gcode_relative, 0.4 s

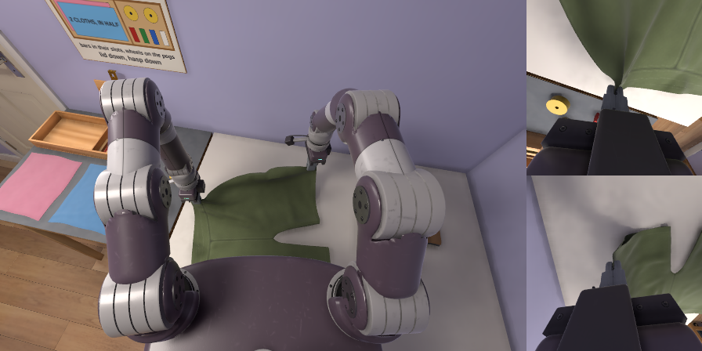R 513 -168 926, 0 0 -100, -100 -10 0, 3. L 412 238 862, 0 0 -100, -100 -2 0, 4. Base. Head 0 58. Camera 13 1 1665, 53 0 -85, 0 -100 0

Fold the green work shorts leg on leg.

T1 G91 G1 X-40.3 Y-3.7 Z42.3 A0.1 B0.1 C-1.2 S2.6
T2 G91 G1 X-18.2 Y-0.9 Z20.8 A0.0 B0.3 C-0.5 S1.9
